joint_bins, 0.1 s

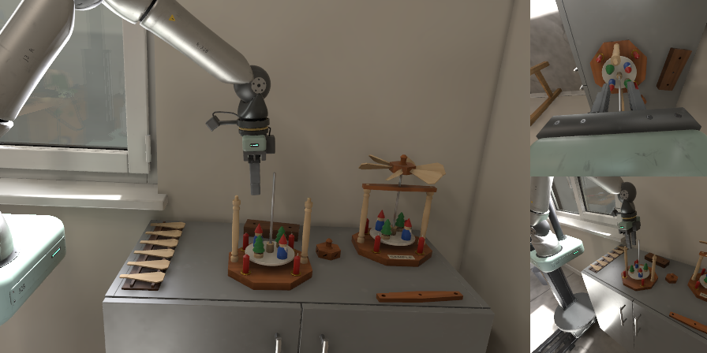R joints -25 28 -4 96 0 52 21, 550 198 202, 7 0 -100, -1 100 0, 30. Torso joints 524. Camera 521 -693 492, 5 96 -29, 100 -4 5

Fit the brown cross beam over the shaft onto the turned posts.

130 135 127 115 127 127 126 75 128
